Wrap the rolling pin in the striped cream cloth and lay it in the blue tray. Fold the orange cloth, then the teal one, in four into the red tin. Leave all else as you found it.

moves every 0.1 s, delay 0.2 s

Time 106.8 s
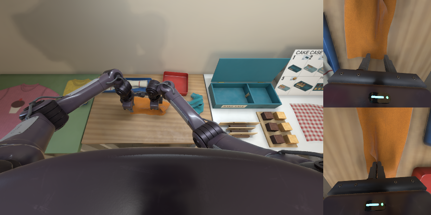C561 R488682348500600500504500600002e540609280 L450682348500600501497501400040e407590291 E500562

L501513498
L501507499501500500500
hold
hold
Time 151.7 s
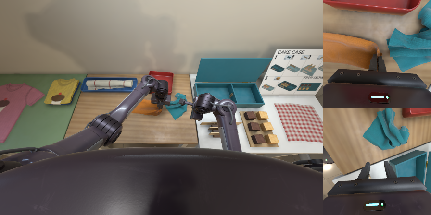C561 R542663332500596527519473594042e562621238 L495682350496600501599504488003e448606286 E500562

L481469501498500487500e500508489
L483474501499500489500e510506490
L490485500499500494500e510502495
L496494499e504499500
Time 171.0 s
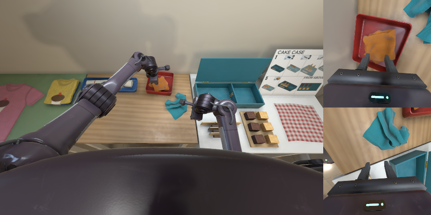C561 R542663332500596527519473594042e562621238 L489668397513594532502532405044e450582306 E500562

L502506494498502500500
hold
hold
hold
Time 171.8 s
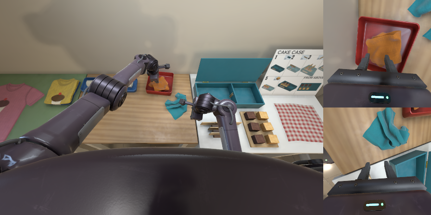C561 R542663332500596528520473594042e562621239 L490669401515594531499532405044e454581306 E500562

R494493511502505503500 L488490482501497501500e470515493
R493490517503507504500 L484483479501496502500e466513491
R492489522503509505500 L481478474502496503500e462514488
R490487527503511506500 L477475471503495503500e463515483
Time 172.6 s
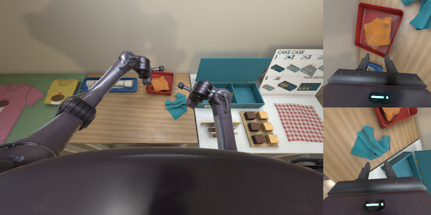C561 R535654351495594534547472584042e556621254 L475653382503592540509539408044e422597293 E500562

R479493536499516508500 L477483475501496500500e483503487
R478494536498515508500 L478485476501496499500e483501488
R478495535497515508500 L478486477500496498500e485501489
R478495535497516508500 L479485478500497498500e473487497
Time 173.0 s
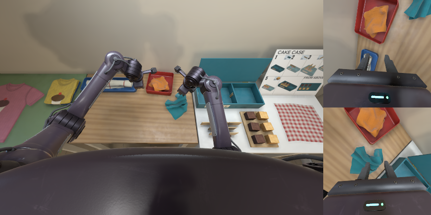C561 R526651367491593535569480570042e554617268 L465645370500591542515542410044e413600285 E500562

R478495535498516508500 L479485477500497498500e460471502
R478495535498515508500 L478486476500496499500e459467500
R478494535498515509500 L479486476500496499500e465471495
R480494532498514508500 L481487478500497498500e472477491
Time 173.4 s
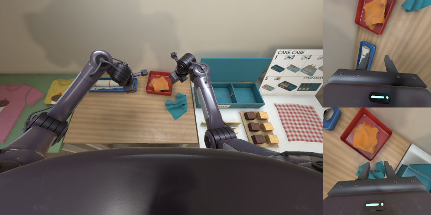C561 R517649383488594532585493552042e548608283 L456639360500590543521542412044e398591283 E500562

R485496526498512506500 L485489482500497498500e478481492
R490497517499508504500 L491492488e487487496
L497495495
hold
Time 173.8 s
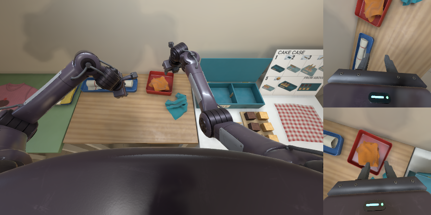C561 R509648397485594531594504534042e544598294 L448634351500590544526542413044e388582279 E500562

hold
hold
hold
L502499500
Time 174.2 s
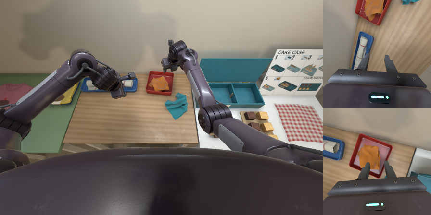C561 R508647398484594532594505533042e543598294 L447634351500590544526542413044e388582279 E500562

hold
L502499499
hold
hold
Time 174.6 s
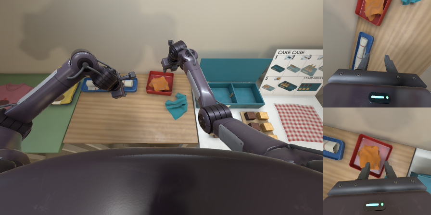C561 R508648398484594532594505533042e544598294 L448634351500590544526542413044e388582279 E500562

R501501499 L501501499
R501506499e499504503 L501507499e501508500
R501514499e499513502 L501515498e501516501
R501521498e500518503 L500521498e501521500
R501525499e501518503 L501525499e501522499
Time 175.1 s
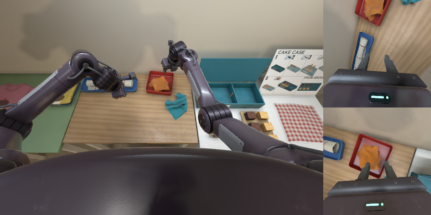C561 R508648398484593532594504533042e543600294 L448634351500590544526542413044e388584279 E500562

R501524499e501518503 L501524499e501522500
R501521498e500518503 L501521499e501522501
R501519498e500518502 L501518499e501521501
R501518498e499517502 L501518499e501521501
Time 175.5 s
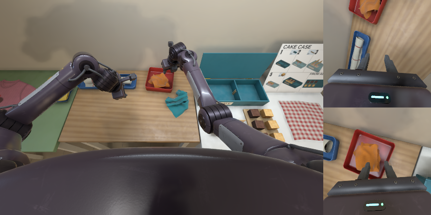C561 R508650398484594532594505533042e544599294 L448636351500590543526542413044e388584278 E500562

R501517499e499517503 L501518499e501520501
R501517499e500517503 L501517499e501520502
R501513499e500517503 L501513499e502519504
R501506499e499510503 Le502512503
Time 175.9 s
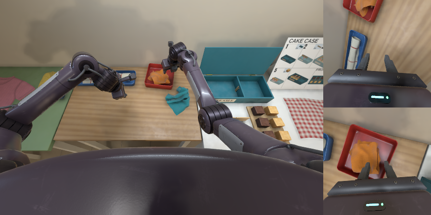C561 R508649398484594532594505533042e544599294 L448636351500590544526542413044e388584279 E500562

Re499501502
hold
hold
hold
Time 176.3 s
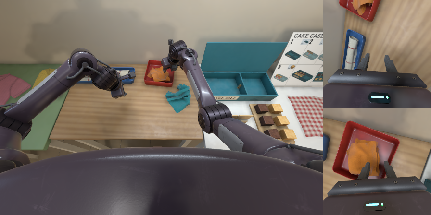C561 R508647398484593532594505533042e543598294 L448633351500590544526542413044e388582279 E500562

R498510502500503501494
R496520506500505501500 L501500499
R495523506500505501500
R497521504500505500500
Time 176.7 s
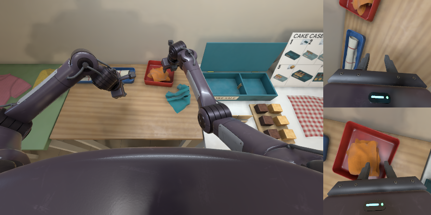C561 R507651399484593532595505530042e543597296 L448633351500590544526542413044e388582279 E500562

R499518501501503500500
R500515499
R501509498
hold
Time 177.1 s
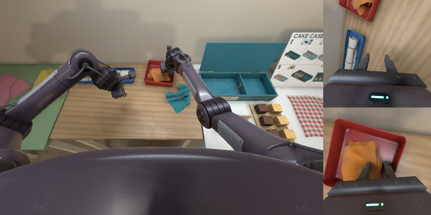C561 R506660401486593533597506525036e542594298 L448634351500590544526542413044e388582279 E500562

hold
hold
hold
hold
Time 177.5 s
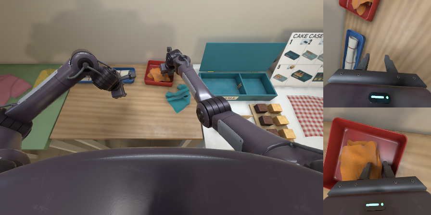C561 R505660402485593534597506525036e541593299 L448634352500590544526542413044e388582280 E500562

R502505496499500499464
hold
hold
hold
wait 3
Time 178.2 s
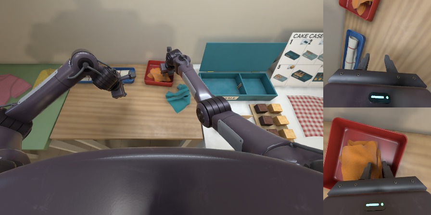C561 R505660402486593534597506525018e541593299 L448634352500590544526542413044e388582280 E500562

R502506495499500500500
hold
hold
hold
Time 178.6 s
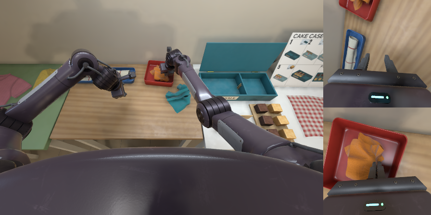C561 R505660402485593534597506525003e541594298 L448634352500590544526542413044e388582280 E500562

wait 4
R502505496
R502498496
R502490497
R502484498
R501483498
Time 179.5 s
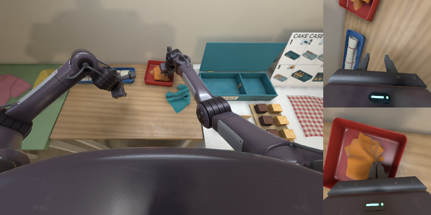C561 R506659401486593533597506525003e542594297 L448634351500590543526542413044e388582280 E500562

R501490498
hold
hold
hold
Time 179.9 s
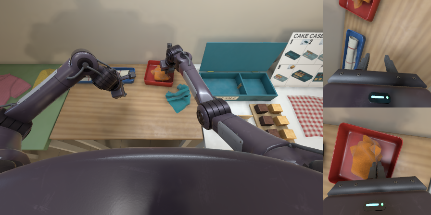C561 R506654401486593533597506525002e542595297 L448634351500590544526542413044e388582279 E500562

hold
hold
R496486498501501501500
R491474498502502501500
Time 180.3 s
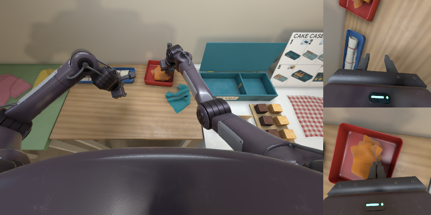C561 R506654401486593533597506525002e542595297 L448634351500590544526542413044e388582279 E500562

R490471498502502501500
R492475498501502502500
R496485499
hold
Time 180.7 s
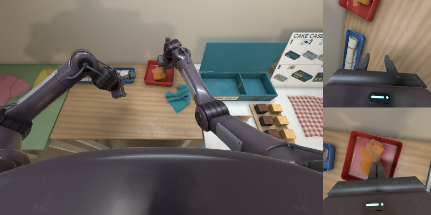C561 R501643401485592536597507522002e540596296 L448634351500590544526542413044e388582279 E500562

R501499499501500500500
hold
hold
hold
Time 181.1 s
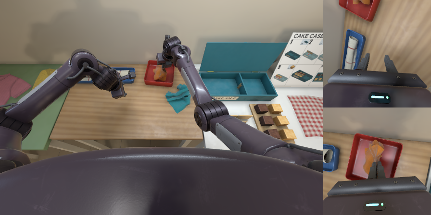C561 R501642401485592536597508522002e540596295 L448634351500590544526542413044e388582279 E500562

hold
R502500499
hold
hold
hold
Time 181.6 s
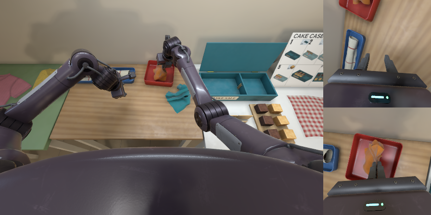C561 R501642401485592536597508522002e540596295 L448634351500590544526542413044e388582279 E500562

Re503494506
Re508491509
Re510489512
R501499499e510487513
Re510485514
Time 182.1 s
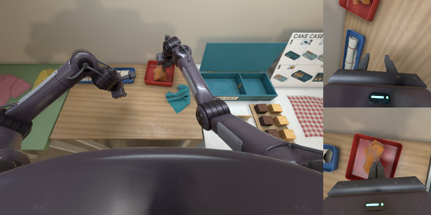C561 R501642401485592537597507522002e543594298 L448634351500590544526542413044e388582279 E500562

Re509483514
Re508482514
Re507480514
R501495498e505481512
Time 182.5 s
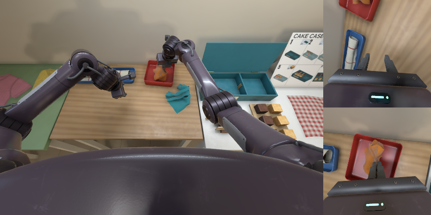C561 R501642401485592537597507522002e548588303 L448634351500590544526542413044e388582279 E500562

R499484498500502501500e501487507
R493473498501503502500e496493504
R486465498501505503500e492493503
R480464498501507505500
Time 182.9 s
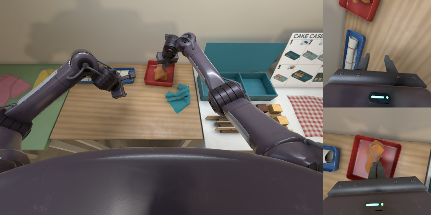C561 R500638401485592537598508520002e549584305 L448634351500590544526542413044e388582279 E500562

R473472499500508509500
R468484499499508512500e485491503
R467492499498508513500
R469494499498507513500
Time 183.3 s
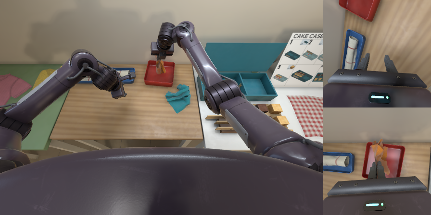C561 R490625401479590539598518510002e544582306 L448634351500590544526542413044e388582279 E500562

R472495499499506512500
R479496499499505509500
R490497499500503505500
hold
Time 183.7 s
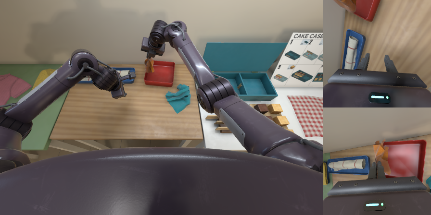C561 R476623401467586539593536499002e538581306 L448634351500590544526542413044e388582279 E500562

hold
R502499498
hold
hold
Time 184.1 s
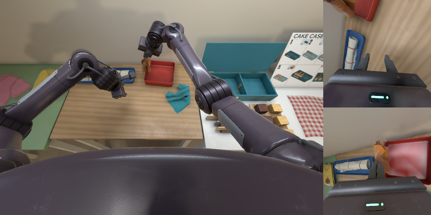C561 R474623402466585540592538498002e538581305 L448634351500590544526542413044e388582279 E500562

hold
hold
hold
hold
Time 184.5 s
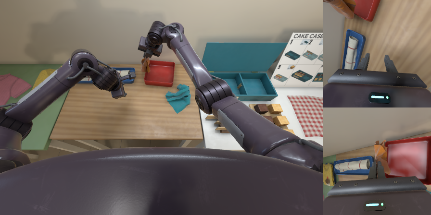C561 R475623402466585540592538498002e538581305 L448634351500590544526542413044e388582279 E500562

hold
hold
hold
hold
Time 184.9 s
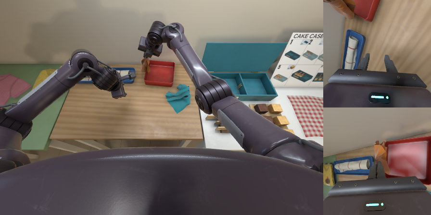C561 R475623402466585540592538498002e538581305 L448634351500590544526542413044e388582279 E500562

hold
hold
R518499497500500495500
R535500495501501489500
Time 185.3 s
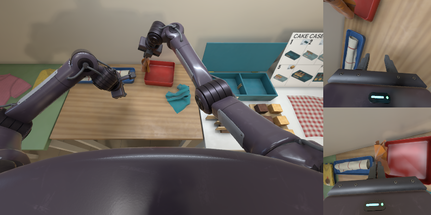C561 R475623402466585540592538498002e538581305 L448634351500590544526542413044e388582279 E500562

R547501494502502485500
R553500493502502483500
R555500493501502482500
R554500493501502482500e520501501
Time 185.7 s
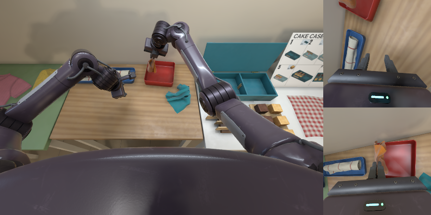C561 R490623400482589543598521497002e546586304 L448634351500590544526542413044e388582279 E500562

R554500493502503481500
R554502494502503481500
R547513494501502483500
R536524495500503484500
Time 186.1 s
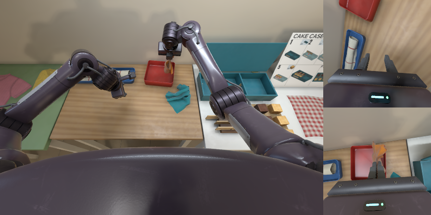C561 R514624398509589545600494493002e555589303 L448634351500590544526542413044e388582279 E500562

R514533497499503487500
R493535499499502491500
R477530499499501495500
R468521499498501499500
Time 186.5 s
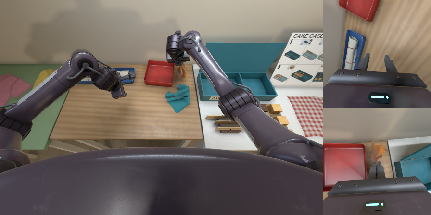C561 R524636397530585544595472490002e557588304 L447634351500590544526542413044e388582279 E500562

R464515498499500502500
R464513498500499505500
R465512498500498507500
R465511498500497509500
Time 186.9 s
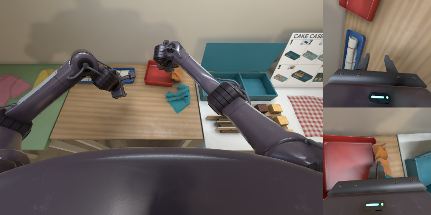C561 R511646397531585542595471489003e546584305 L448634351500590544526542413044e388582279 E500562

R467514498501497510500
R471517498501498509500
R475517498501498508500
R479514498501498508500
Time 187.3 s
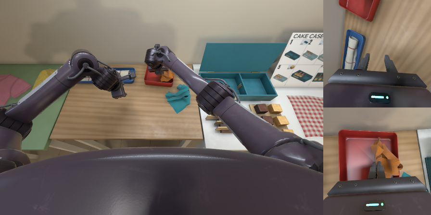C561 R495652397518588543598484493002e537583304 L448634351500590544526542413044e388582279 E500562

R489509498
hold
hold
hold
